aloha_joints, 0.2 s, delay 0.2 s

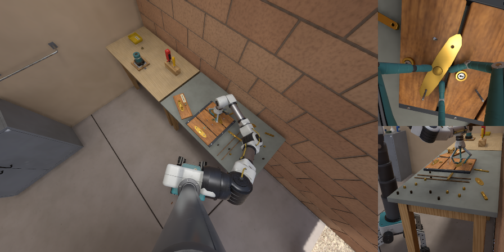R joints 53 27 -58 70 -128 89 86, 602 -136 -1, 3 -4 -100, -62 79 -6, 40, tips 0 -29 168, 20 14 168, -21 15 168. Torso joints 465. Base. Camera 32 6 1124, 35 8 -93, 21 -98 0
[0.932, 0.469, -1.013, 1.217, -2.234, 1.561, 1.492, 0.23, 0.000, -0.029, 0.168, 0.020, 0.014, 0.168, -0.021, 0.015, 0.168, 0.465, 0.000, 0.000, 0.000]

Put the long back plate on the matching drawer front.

[0.932, 0.472, -1.012, 1.219, -2.229, 1.568, 1.492, 0.15, 0.000, -0.019, 0.164, 0.018, 0.006, 0.165, -0.019, 0.007, 0.164, 0.465, 0.000, 0.000, 0.000]
